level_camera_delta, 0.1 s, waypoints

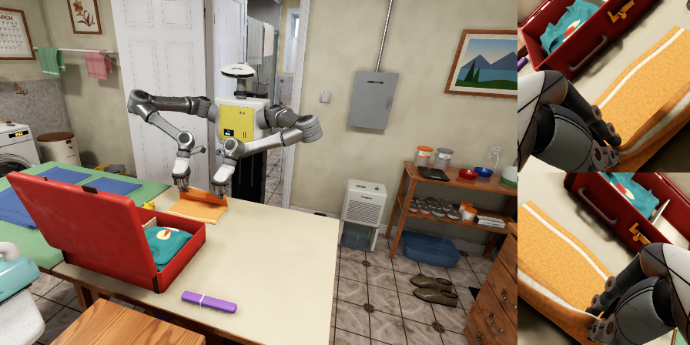R -327 600 1151, 2 99 11, -14 11 -98, 2, tips 16 38 136, 27 55 136, 8 57 137, -11 46 60. L -150 600 1097, 4 99 10, 45 -11 88, 0, tips 17 -40 135, 26 -56 136, 8 -56 136, -11 -46 60. Base. Camera 1497, 2 40 92, 100 -4 0

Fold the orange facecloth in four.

R494504480506500499498t502519494i496491497m499492496r500499501 L494504480505500496500t502483494i498509496m499507497r500500500 B499500500
